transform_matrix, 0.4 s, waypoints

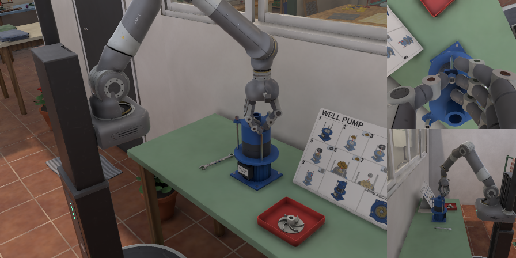R 485 -298 263, 1 0 -100, -85 53 0, 9, tips 0 -17 175, 30 12 177, 0 16 178, -30 10 177. Camera -330 -1245 891, 44 78 -45, 85 -53 -8
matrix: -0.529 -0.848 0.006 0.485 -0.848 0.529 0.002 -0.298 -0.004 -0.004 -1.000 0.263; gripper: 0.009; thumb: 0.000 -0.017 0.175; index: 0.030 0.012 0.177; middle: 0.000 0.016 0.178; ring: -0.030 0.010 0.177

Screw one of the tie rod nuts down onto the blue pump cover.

matrix: -0.602 -0.798 0.002 0.484 -0.798 0.602 -0.003 -0.297 0.001 -0.003 -1.000 0.262; gripper: 0.000; thumb: 0.000 -0.012 0.173; middle: 0.000 0.011 0.176; ring: -0.030 0.011 0.176
